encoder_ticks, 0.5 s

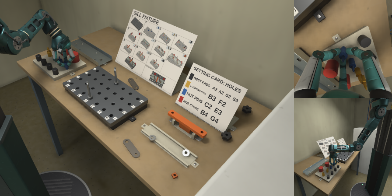R joints 15 22 72 -41 -97 -88, 463 -179 58, 0 -1 -100, 36 93 -1, 18, tips 0 -16 152, 15 9 152, -16 9 152. Torso joints 824. Base. Camera -673 -492 776, 75 -8 -66, -9 -100 1
2219,2296,2868,1583,949,1050,18,0,-16,152,15,9,152,-16,9,152,824,0,0,2048

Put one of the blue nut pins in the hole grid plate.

2352,2220,3076,1591,945,838,3,0,-1,145,-5,-3,140,6,-4,140,824,0,0,2048
